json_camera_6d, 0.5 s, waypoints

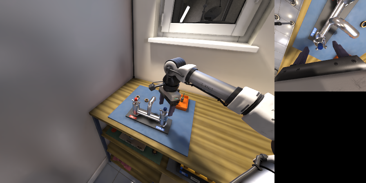R 148 85 539, 0 82 58, -30 -55 78, 80. Base. Camera 526, 0 -82 -58
{"arm": {"position": [0.148, 0.085, 0.539], "rotation": [-0.954, 0.171, -0.246, -0.300, -0.553, 0.777], "gripper": 0.080}, "base": [0.000, 0.000, 0.000]}

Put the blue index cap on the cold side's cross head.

{"arm": {"position": [0.147, 0.041, 0.501], "rotation": [-0.954, 0.171, -0.246, -0.300, -0.554, 0.777], "gripper": 0.080}, "base": [0.000, 0.000, 0.000]}
